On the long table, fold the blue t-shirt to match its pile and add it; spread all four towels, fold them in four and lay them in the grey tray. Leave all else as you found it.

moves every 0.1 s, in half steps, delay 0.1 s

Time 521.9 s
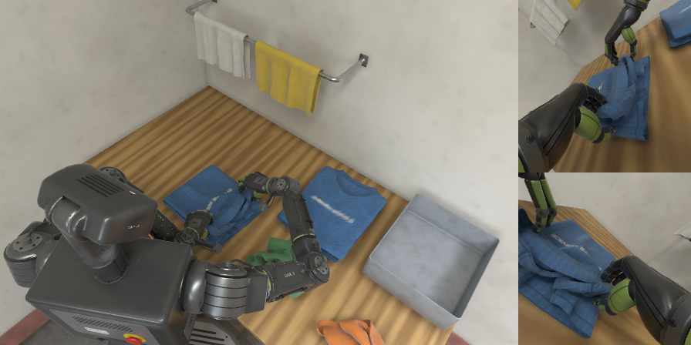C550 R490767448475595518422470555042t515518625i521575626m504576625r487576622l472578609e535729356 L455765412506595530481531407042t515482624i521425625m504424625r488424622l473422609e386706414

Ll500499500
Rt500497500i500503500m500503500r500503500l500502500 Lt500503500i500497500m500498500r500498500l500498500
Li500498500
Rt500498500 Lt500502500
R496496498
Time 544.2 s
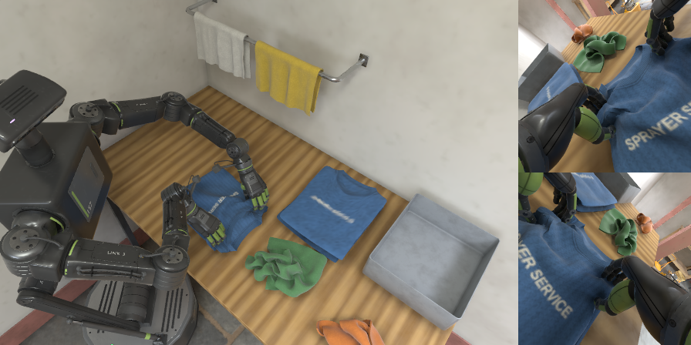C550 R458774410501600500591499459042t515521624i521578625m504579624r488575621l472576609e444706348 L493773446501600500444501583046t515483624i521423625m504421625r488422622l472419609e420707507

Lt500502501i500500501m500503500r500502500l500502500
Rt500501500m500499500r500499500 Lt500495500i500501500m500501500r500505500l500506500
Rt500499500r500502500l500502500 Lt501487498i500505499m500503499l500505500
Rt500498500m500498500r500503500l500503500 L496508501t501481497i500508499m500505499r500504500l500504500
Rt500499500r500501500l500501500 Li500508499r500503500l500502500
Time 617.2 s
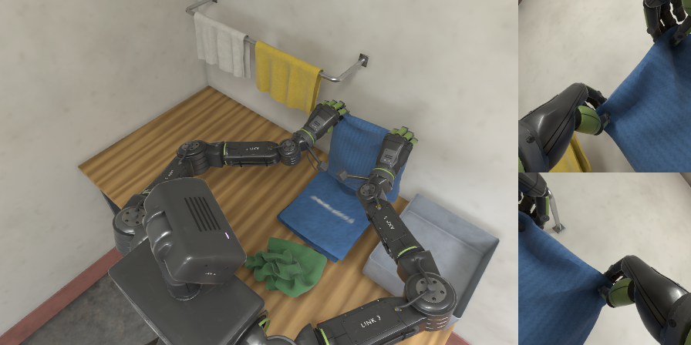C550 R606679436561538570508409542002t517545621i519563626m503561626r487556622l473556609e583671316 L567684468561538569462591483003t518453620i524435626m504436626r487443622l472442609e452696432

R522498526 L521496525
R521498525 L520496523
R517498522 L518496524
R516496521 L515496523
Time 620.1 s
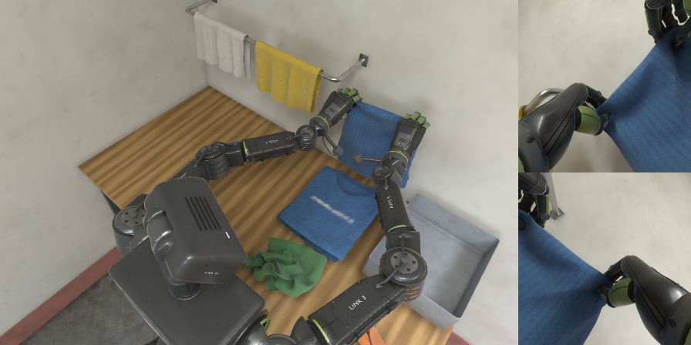C550 R617680449561538570508409541002t517545621i519563626m503561626r487556622l473556609e576675329 L578684482561538570463591483003t518453620i524435626m504436626r487443622l472442609e465694426

R488520489498500501500 L487520487
R487520487498500501500 L487518487499500503500
R488522486498500504500 L487518487498500504500e492500505
R487520484498500504500 L486518485497500502500
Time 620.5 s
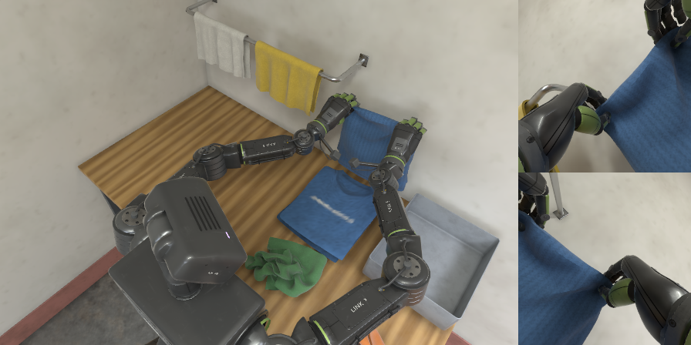C550 R615685447560540569510410543002t517545621i519563626m503561626r487556622l473556609e578677327 L576688480560540569461590482003t518454620i524435626m504436626r487443622l472442609e461696428

R485520484497500502500 L486518485497500502500
R484520482495500503500 L485520484495500503500
R484520482495500503500 L482518480496500505500
R480520480495500503500 L480522480494500506500
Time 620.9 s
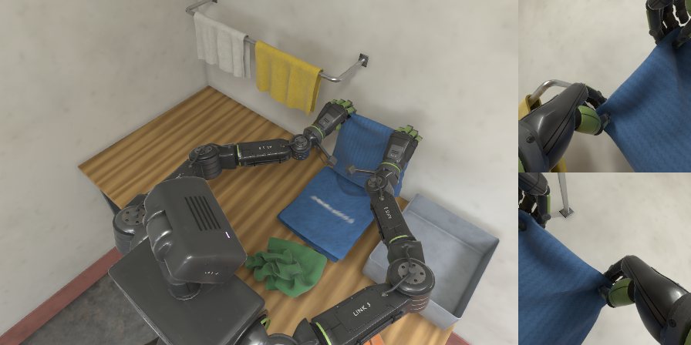C550 R612691443559544568513412546002t517545621i519563626m503561626r487556622l473556609e580677324 L573694476559544567458588479003t518454620i524435626m504436626r487443622l472442609e457697429

R479522478494500506500e506494487 L479522478494500506500
R479522478494500506500 L477520477493500504500
R479522475493500504500 L478522474493500504500
R478526474493500504500 L476524475494500506500
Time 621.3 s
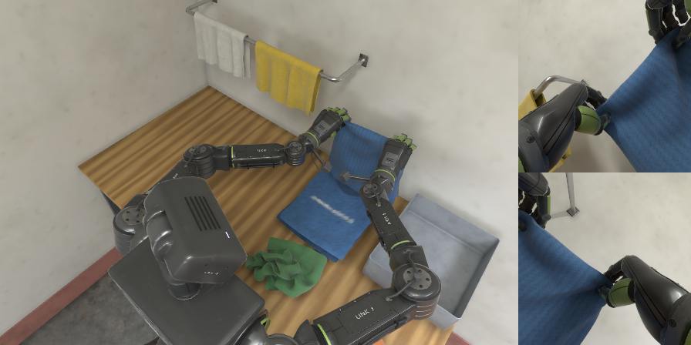C550 R607697439557549566516415550002t517545621i519563626m503561626r487556622l473556609e581677320 L569699471557549565455586475003t518454620i524435626m504436626r487443622l472442609e452699431

R475526473493500507500 L476528475494500506500
R475528473493500507500 L476528475493500507500
R475530473492500505500 L475530473493500507500e482502505
R475532473493500507500 L474530474493500507500
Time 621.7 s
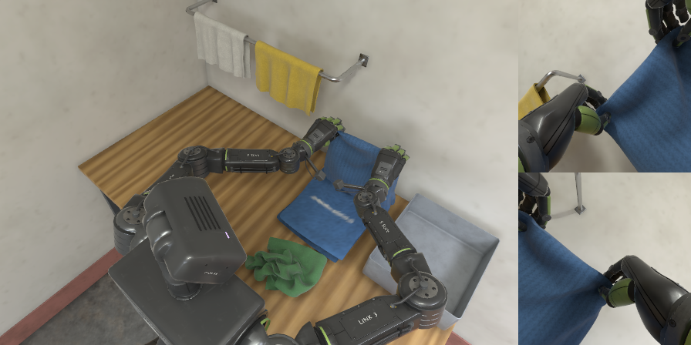C550 R603703434555555563520418554002t517545621i519563626m503561626r487556622l473556609e583677316 L564705466555555563451582471003t518454620i524435626m504436626r487443622l472442609e447701432

R474532474491500508500e503498491 L475530473491500508500e492502503
R475532473491500508500 L475532473491500508500
R475532473491500508500l500499500 L475532473491500508500
R474536471491500508500 L474534474491500508500r500501500
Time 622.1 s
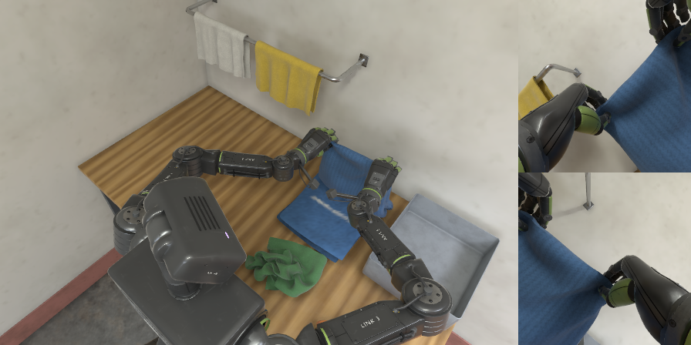C550 R597712427551563559525424559002t517545621i519563626m503561626r487556622l473556609e584678313 L558714460551563559446577465003t518454620i524436626m504436626r487443622l472442609e443702432

R474536471490500507500m502488495r500498500 L474534471491500508500
R474538471490500507500e503504493 L474534471491500508500e493508500
R473538473491500508500e501502494 L474534471489500509500e487504502
R475536473489500509500t503527485 L474534471489502509500
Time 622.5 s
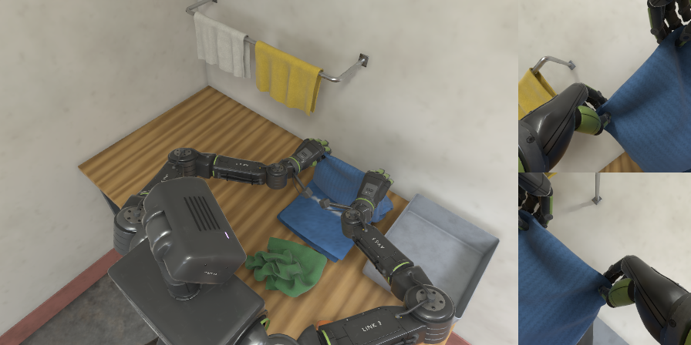C550 R591720421547569554529429565002t517545621i519563626m504560626r487555622l472555609e585679310 L553722454547570554441571460003t518454620i524436626m504437626r487444622l472442609e439704433

R475536473489500509500 L475534473489500509500
R476536475489500509500i501476490r501498499 L476534475489500509500
R476536475489500509500 L476534475489500509500
R476534475489500509500m500487495 L476532475489500509500
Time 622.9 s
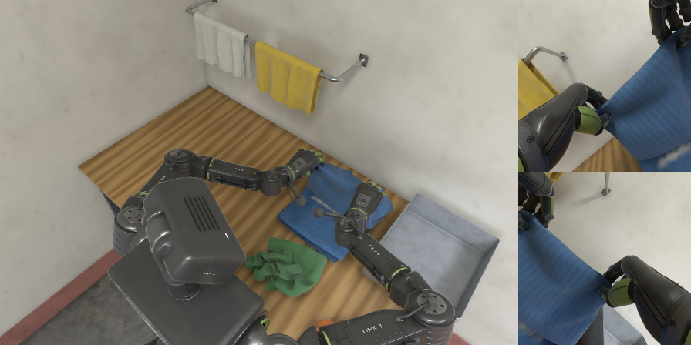C550 R586729416542577549534437570002t519544622i525562626m504561626r487555622l472555609e586681308 L547730448542577548437563455003t518455620i524436626m504437626r487444622l472442609e436706432

R479534475489500509500e500500500 L477532477489500509500
R480532477489500509500i494478491m500487494 L480530477491500508500
R479530478491500508500t500529484r500498500l500499500 L480530477491500508500
R480530477490500507500 L480528477491500508500e494500502
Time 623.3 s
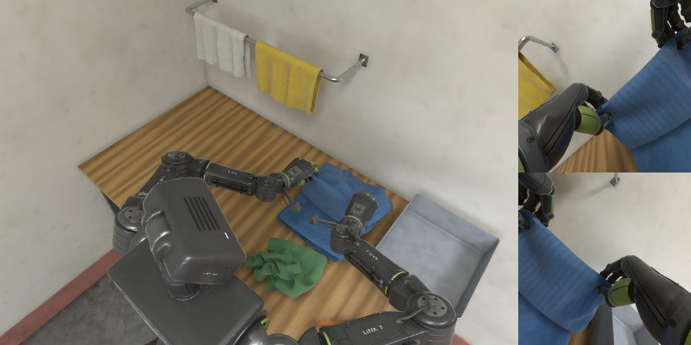C550 R581737411537583543538445574002t520544622i526561626m503559626r488554622l472555609e586682307 L543738443537583542433555450003t518455621i523436626m504437626r487444622l472442609e434708432

R481528479490500507500 L481526479491500508500
R482526480491500508500 L482524480489500509500m500513495
R484526482489500509500 L482524480489500509500
R485524484489498509500 L484520482491500508500t501475486
